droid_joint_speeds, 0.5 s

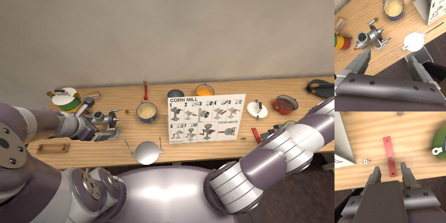R joints 63 70 -13 95 -139 -25 79, 339 -596 92, 31 1 -95, 1 -100 -1, 53. L joints 33 -13 8 148 45 28 64, 301 256 342, 42 -12 -90, -65 -73 -21, 94. Torso joints 896. Base. Head -3 56. Camera 12 -8 861, 56 -3 -83, -5 -100 0

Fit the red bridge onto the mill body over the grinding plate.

[-0.09, 0.34, 0.04, -0.35, 0.04, 0.04, 0.04, 0.44, 0.00, 0.00, 0.00, 0.00, 0.00, 0.00, 0.00, 0.00, 0.000, 0.000, 0.000, 0.000, 0.00, 0.00]
